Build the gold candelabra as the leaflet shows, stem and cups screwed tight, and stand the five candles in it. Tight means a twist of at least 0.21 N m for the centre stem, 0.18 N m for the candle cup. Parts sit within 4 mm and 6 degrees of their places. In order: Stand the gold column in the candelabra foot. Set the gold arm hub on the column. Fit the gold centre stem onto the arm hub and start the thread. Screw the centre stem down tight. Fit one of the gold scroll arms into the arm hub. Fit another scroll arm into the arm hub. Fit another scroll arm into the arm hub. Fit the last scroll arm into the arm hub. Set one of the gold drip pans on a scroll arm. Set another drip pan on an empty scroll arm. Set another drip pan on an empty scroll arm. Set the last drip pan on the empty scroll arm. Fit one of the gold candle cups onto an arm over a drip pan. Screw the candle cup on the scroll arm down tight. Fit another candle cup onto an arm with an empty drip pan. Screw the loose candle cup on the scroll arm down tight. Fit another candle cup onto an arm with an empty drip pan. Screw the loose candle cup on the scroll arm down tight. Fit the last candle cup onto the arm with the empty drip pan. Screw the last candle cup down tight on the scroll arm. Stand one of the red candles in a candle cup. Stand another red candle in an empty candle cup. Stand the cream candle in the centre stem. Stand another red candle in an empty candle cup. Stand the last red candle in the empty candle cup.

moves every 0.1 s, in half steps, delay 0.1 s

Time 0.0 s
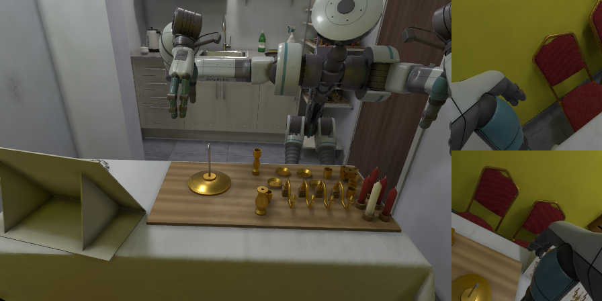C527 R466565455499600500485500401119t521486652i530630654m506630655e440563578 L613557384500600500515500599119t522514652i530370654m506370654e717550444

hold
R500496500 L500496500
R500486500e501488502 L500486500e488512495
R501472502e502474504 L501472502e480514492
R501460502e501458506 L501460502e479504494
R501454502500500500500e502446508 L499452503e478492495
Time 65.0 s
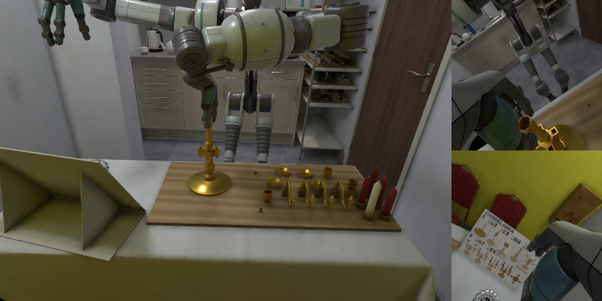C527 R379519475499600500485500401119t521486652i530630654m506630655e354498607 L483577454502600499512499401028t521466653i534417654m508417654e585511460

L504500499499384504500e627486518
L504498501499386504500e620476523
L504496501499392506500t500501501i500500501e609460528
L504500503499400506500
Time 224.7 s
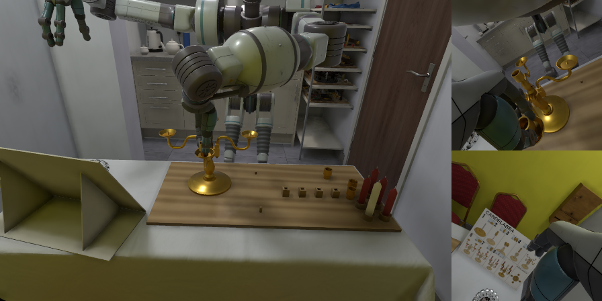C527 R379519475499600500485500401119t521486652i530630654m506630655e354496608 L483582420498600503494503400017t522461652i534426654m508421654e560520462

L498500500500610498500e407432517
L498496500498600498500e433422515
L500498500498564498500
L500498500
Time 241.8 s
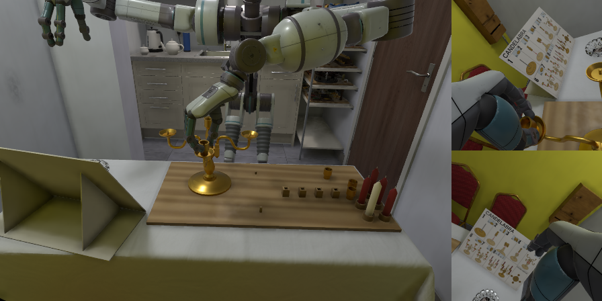C527 R379519475499600500485500401119t521486652i530630654m506630655e354496607 L482581421499600503588499548016t529460652i533423654m508425654e612505466

L502502500500536502500
L502502500502530500500t490478492m500509496
L500500500500494500500
Lt488479492i498514495
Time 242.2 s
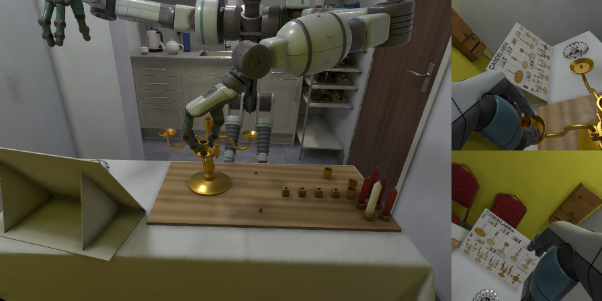C527 R379519475499600500485500401119t521486652i530630654m506630655e354496608 L482581420499600503595500532015t529459652i533422654m507425654e612508466

hold
hold
Lt489479492
Lt495485495i499510497m501507497
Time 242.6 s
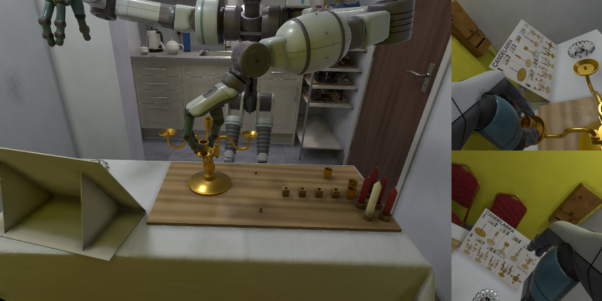C527 R379519475499600500485500401119t521486652i530630654m506630655e354496608 L482581421499600502593500537015t528460652i533423654m507425654e612506466

Lt497496499i500503499m500502499
Lt500501500i500499500m500499500
hold
L500500500500500500500t499500500i499499500m500499500
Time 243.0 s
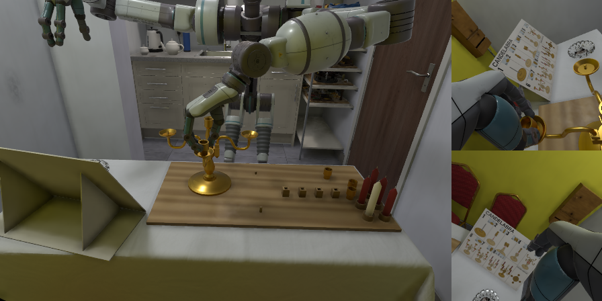C527 R379519475499600500485500401119t521486652i530630654m506630655e354496607 L482581421499600502593500537019t529462653i534420654m507424654e612506466

Lt499500500m500498500
Lt499503500i500497500m500496500
Li500497500m500495500
Lt499503500
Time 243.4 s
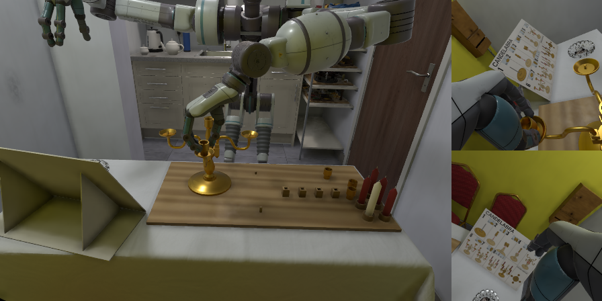C527 R379519475499600500485500401119t521486652i530630654m506630655e354496607 L482581421499600502593500537025t528464653i533418654m507420654e613506466

Li500501500m500499500
Lt497501500i500501500m501499500
Lt496501500i501500500m501499500
L498500500t496501500m501498500
Lt497501500i500499500
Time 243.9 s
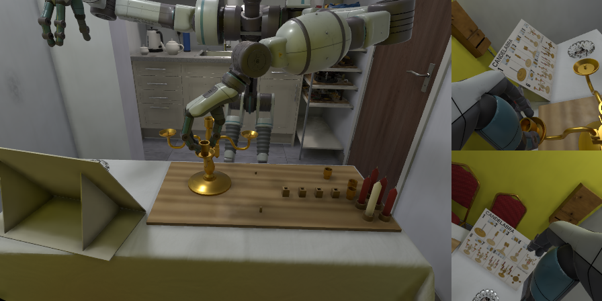C527 R379519475499600500485500401119t521486652i530630654m506630655e354496607 L482581421499600502593500537028t524466653i534418654m508418654e612506466

Li500499500
hold
hold
L500484500t499503500i500497500m501497500
L502464500t499507500i500494500m501494500
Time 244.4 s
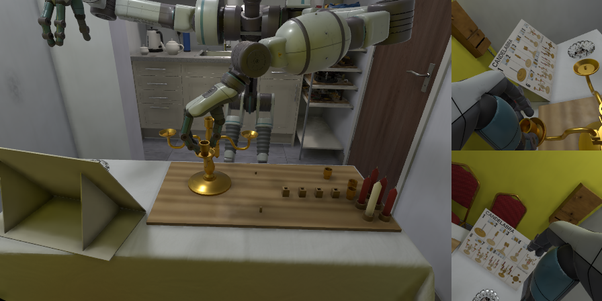C527 R379519475499600500485500401119t521486652i530630654m506630655e354496608 L482580421499600502593500537031t522467653i534416655m509416654e612506466

L513442506500498500500t499507500i500494500m500494500e517464509
L531438513i500496500
L561452527500494500500
L592480538500488498500
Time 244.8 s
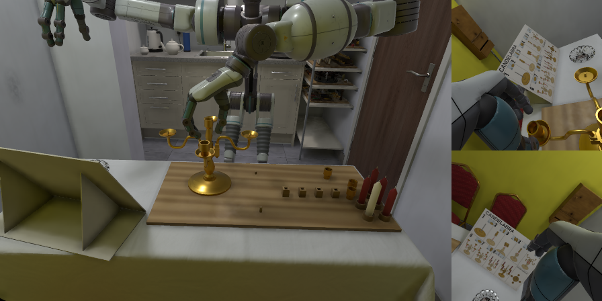C527 R378519475500600500485500401119t521486652i530630654m506630655e354496608 L488569423499600502592501539043t521474653i534410655m509410654e619500469

L613504545502480498500e606484550
L618516547502474498500e605488556
L618528549502470498500e608500562
L614534549500468498500e604508566
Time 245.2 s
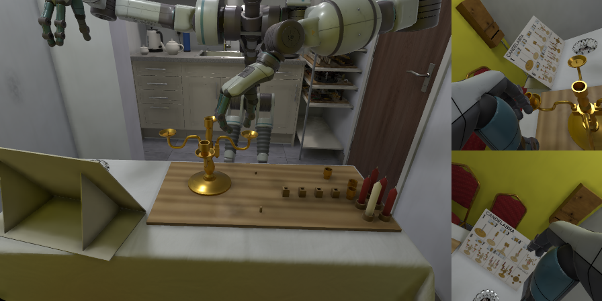C527 R379519475500600500485500401119t521486652i530630654m506630655e354497607 L514573434499600502583500556043t521474653i534410655m509410654e641498480

L614538549500466498500e597516569
L614540549500466498500e593526572
L614544547500468498500e592530578
L614546547500468498500e583532581
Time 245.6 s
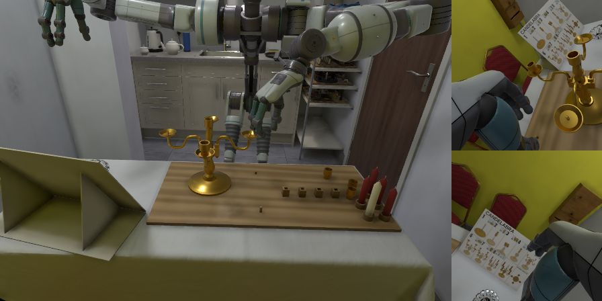C527 R379520475500600500485500401119t521486652i530630654m506630655e354497607 L534580442499600501570500572043t521474653i534410655m509410654e660503495

L612544547500468498500e580530586
L612550549500468498500e574534590
L610552546500468498500
L609552544500466498500
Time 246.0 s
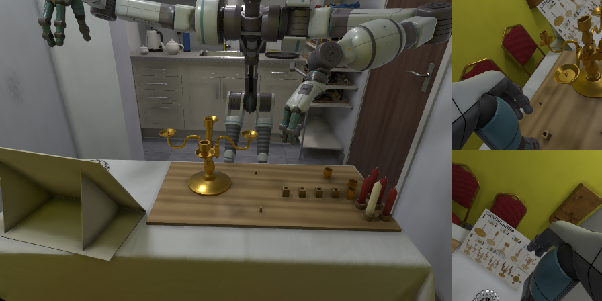C527 R379519475500600500485500401119t521486652i530630654m506630655e354496608 L556589451499600500552500586043t521474653i534410655m509410654e676510513

L609558546501466496500
L607560546500468498500
L603566543500472498500
L597572540500476498500
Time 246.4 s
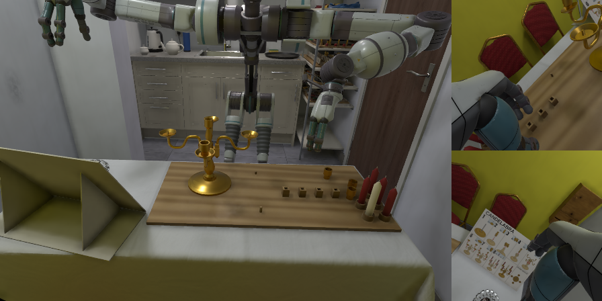C527 R379519475500600500485500401119t521486652i530630654m506630655e354496608 L578601460499600500531500595043t521474653i534410655m509410654e687516534

L578576534500482498500
L559574525500488498500
L534562515
L517544507
